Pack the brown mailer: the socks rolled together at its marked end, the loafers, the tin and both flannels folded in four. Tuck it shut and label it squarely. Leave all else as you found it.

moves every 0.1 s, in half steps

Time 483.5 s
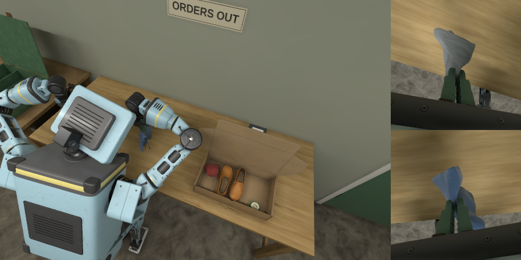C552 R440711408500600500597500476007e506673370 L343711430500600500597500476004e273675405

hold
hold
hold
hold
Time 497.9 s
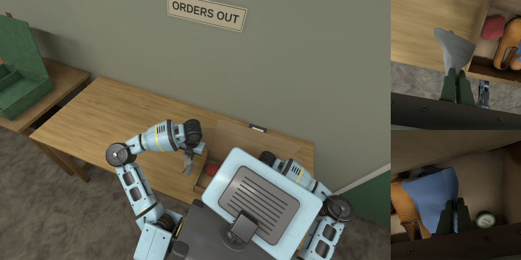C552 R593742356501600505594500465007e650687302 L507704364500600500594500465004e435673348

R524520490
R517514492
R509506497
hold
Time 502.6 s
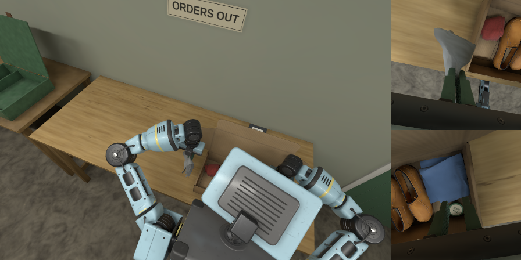C552 R611727344502600505593500464024e663680285 L507704364500600500594500465004e435673348

hold
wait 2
R496510499500498500476
R491522499500496500500
R484534499498496499500
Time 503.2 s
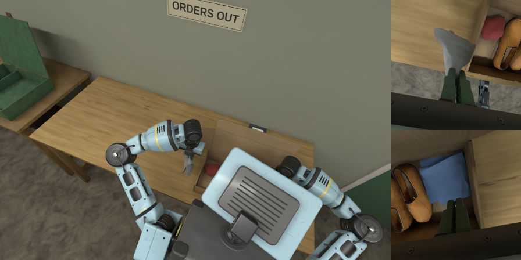C552 R610730343502600505594500466000e663681285 L507704364500600500594500465004e435673348

R479540498497494501500
R478542497497494501500
R479542495497494501500e494510513
R479542495497494501500
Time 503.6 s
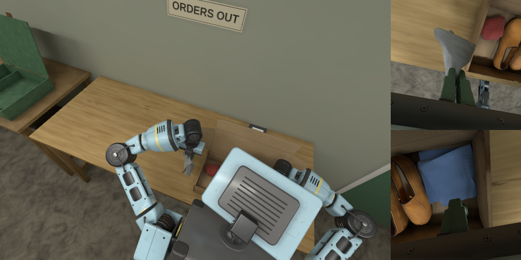C552 R605739343501600502595500470000e662685288 L507704364500600500594500465004e435673348

R478542497499494502500
R479542498499496502500
R481542496497496501500
R481544496497494501500
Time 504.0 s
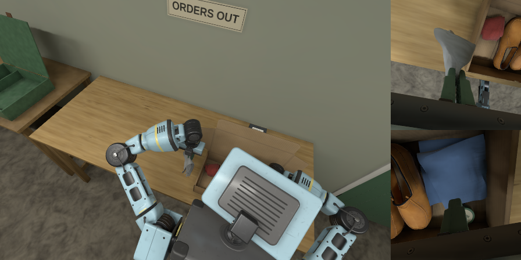C552 R600749342501600501596500474000e660689292 L507704364500600500594500465004e435673348

R482544498499494502500
R487544498
R491544499500498500500
R496542499e494514508
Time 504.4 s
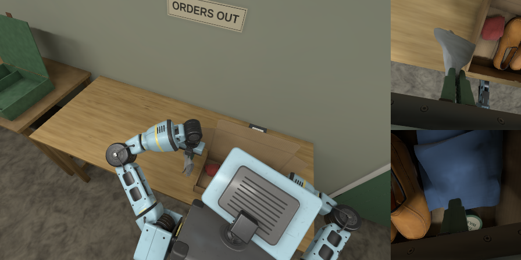C552 R598759341500600500597500476000e659694294 L507704364500600500594500465004e435673348

R498538499
R500528500
R500520500
R499512502
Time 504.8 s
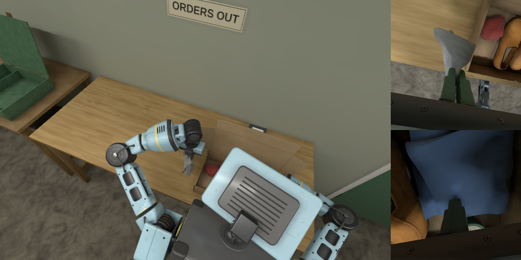C552 R597764341500600501597500476000e659697295 L507704364500600500594500465004e435673348

hold
R500500500
hold
hold
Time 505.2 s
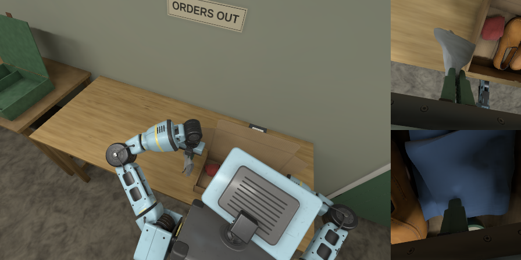C552 R597765341500600500597500476000e659697295 L507704364500600500594500465004e435673348

hold
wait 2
R500504500
R500506500
R498506503500504500500
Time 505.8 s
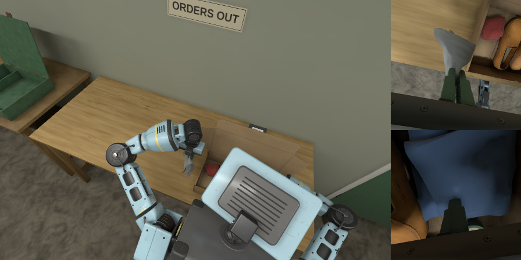C552 R597765341500600500597500476000e659698295 L507704364500600500594500465004e435673348

R495502507500506500500
R494502508500508500500
R496502509500508500500
R496502509500508500500
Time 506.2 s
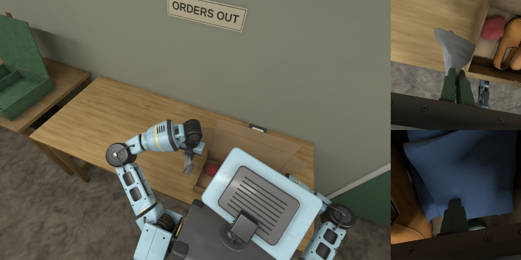C552 R596766343500600500596500472000e657698297 L507704364500600500594500465004e435673348

R494502508500506500500
R497502505500504500500
hold
hold
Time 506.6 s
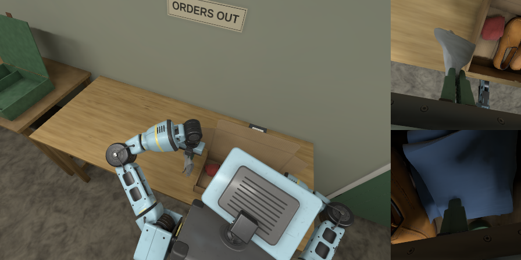C552 R596766344500600500595500468000e657698298 L507704364500600500594500465004e435673348

hold
R504502498500496500500
R509502494500494500500
R510502492500492500500
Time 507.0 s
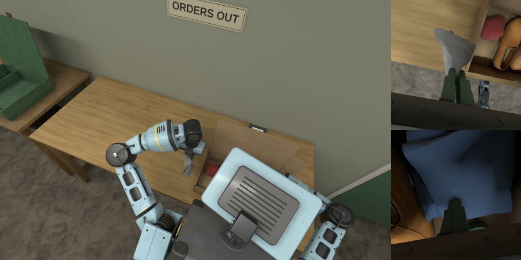C552 R597766343500600500596500470000e657698297 L506704364500600500594500465004e435673348

R510502492500492500500
hold
R504502498500498500500
hold
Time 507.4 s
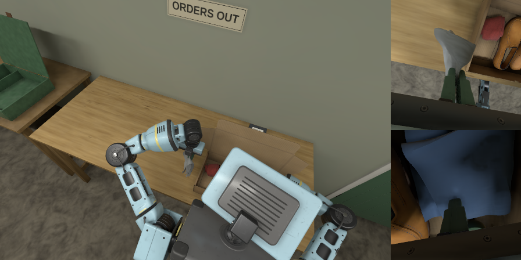C552 R598766343500600500596500474000e658698296 L506704364500600500594500465004e435673348

hold
hold
R500494500
R498486499
R495478497500498500500
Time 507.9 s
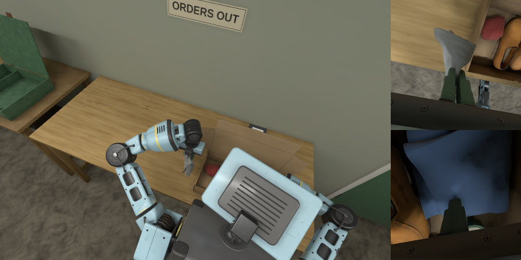C552 R598764342500600500596500474000e658697295 L507704364500600500594500465004e435673348

R492474494498496499500
R486478488499492497500
R480486484499490497500e490480508
R480490484499490497500e490482508
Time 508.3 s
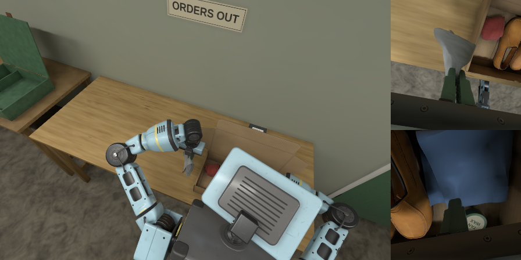C552 R595760340501600500598499479000e657694296 L507704364500600500594500465004e435673348

R483492486499490497500e489490509
R486494488499492497500e493498507
R490496493e494498505
R495496497500498500500
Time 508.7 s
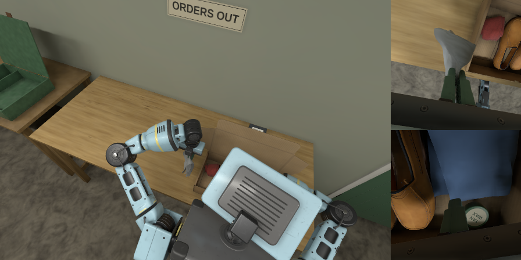C552 R591758338503600500599497484000e655693298 L507704364500600500594500465004e435673348

hold
hold
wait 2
R499506497500500500529
R498512496500502500500
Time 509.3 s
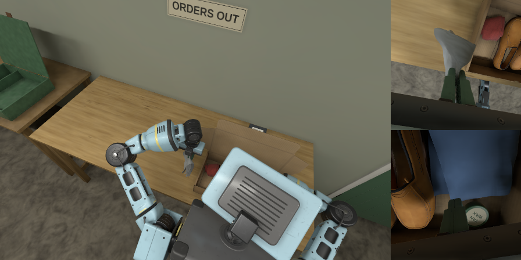C552 R591759337503600500599497485006e656693298 L507704364500600500594500465004e435673348

R499516494
R497520493500502500500
R498524496
R498524499
